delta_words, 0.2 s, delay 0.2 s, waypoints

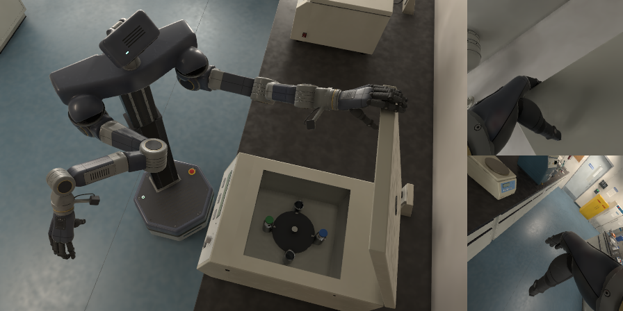R -497 1259 333, 0 100 0, -16 0 -99, 96, tips 15 -12 123, 21 106 124, 4 106 125, -13 107 122, -28 104 102. L 436 882 573, 88 28 -39, -25 96 11, 96, tips 15 12 123, 21 -106 124, 4 -107 125, -13 -107 122, -28 -104 102. Camera 2638, 1 89 46, 100 -2 0

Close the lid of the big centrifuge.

R right 0 tipaway 0 L left 10 down 13 away 2 tipaway 0t500500500i500500500m500500500r500501500l500501500
